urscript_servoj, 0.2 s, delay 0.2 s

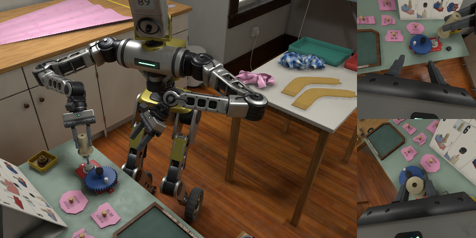R joints 69 47 -70 120 -122 64 33, 482 -81 159, 52 43 -73, 64 -77 0, 35. L joints 79 60 -78 135 63 -60 -143, 414 103 179, 50 -46 -73, -68 -73 0, 60. Torso joints 338. Base. Camera 1176 589 931, -74 -31 -59, -39 92 0
servoj([1.2125, 0.8282, -1.2250, 2.0942, -2.1296, 1.1086, 0.5756]) # right
rq_move(174) # right
servoj([1.3745, 1.0476, -1.3577, 2.3573, 1.1030, -1.0398, -2.4918]) # left
rq_move(116) # left
set_torso([0.338])
set_base([0.000, 0.000, 0.0000])

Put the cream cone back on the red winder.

servoj([1.1716, 0.8292, -1.2417, 2.0872, -2.1758, 1.0757, 0.5770]) # right
rq_move(197) # right
set_base([0.000, 0.000, 0.0002])
